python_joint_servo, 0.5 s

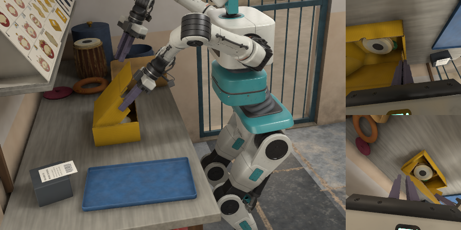R joints 126 33 -105 106 -87 76 31, 526 -118 271, 49 2 -87, -57 76 -30, 16. L joints 125 28 -130 123 -126 60 110, 538 128 154, 71 0 -71, -3 100 -2, 2. Torso joints 300. Base. Camera 503 1495 803, -10 -88 -46, -99 15 -6
right.servo_j([2.202, 0.578, -1.839, 1.845, -1.520, 1.331, 0.541])
right.gripper.move(0.016)
left.servo_j([2.181, 0.493, -2.268, 2.148, -2.199, 1.052, 1.923])
left.gripper.move(0.002)
torso.move(0.300)
base.move(0.000, 0.000, 0.000)

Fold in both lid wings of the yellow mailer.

right.servo_j([2.089, 0.309, -1.748, 1.409, -1.344, 1.476, -0.357])
left.servo_j([2.180, 0.493, -2.268, 2.148, -2.200, 1.053, 1.927])
left.gripper.move(0.000)
